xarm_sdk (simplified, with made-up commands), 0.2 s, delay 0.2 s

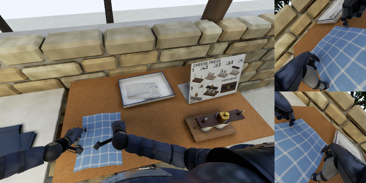R 351 65 45, -1 0 -100, 99 14 -1, 51, tips 15 2 125, 15 92 125, 6 43 74, -10 40 66, -21 39 59. L 361 279 23, 0 0 -100, -96 27 0, 51, tips 15 -1 125, 15 -92 125, 7 -43 74, -10 -41 66, -21 -39 59. Base. Camera 122 -13 752, 58 -11 -81, -19 -98 0
right.set_servo_cartesian([350.6, 64.7, 44.7, -179.4, -0.3, 98.3])
right.set_gripper_position(452)
right.move_thumb(15.4, 1.6, 124.5)
right.move_index(15.1, 92.1, 125.2)
right.move_middle(6.3, 43.2, 74.1)
right.move_ring(-9.6, 39.9, 66.2)
right.move_little(-21.4, 39.2, 59.5)
left.set_servo_cartesian([361.1, 279.0, 23.3, 179.7, 0.0, -105.7])
left.set_gripper_position(455)
left.move_thumb(14.6, -1.5, 124.7)
left.move_index(14.9, -92.3, 125.1)
left.move_middle(6.5, -43.4, 73.7)
left.move_ring(-9.6, -40.7, 65.7)
left.move_little(-21.3, -38.9, 59.3)
base.move(0.0, 0.0, 0.0)

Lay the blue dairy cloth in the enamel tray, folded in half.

right.set_servo_cartesian([345.1, 70.8, 25.7, -179.4, -0.4, 98.3])
right.move_thumb(15.4, 1.3, 124.5)
right.move_index(15.2, 91.8, 125.2)
right.move_middle(6.3, 43.4, 73.4)
right.move_ring(-9.7, 39.8, 66.2)
right.move_little(-21.2, 39.3, 59.5)
left.set_servo_cartesian([361.4, 278.5, 23.2, 179.7, 0.1, -105.7])
left.set_gripper_position(454)
left.move_thumb(14.8, -0.8, 124.6)
left.move_index(15.0, -92.1, 125.9)
left.move_middle(6.5, -43.2, 73.1)
left.move_ring(-9.6, -40.7, 65.8)
left.move_little(-21.1, -38.9, 59.3)
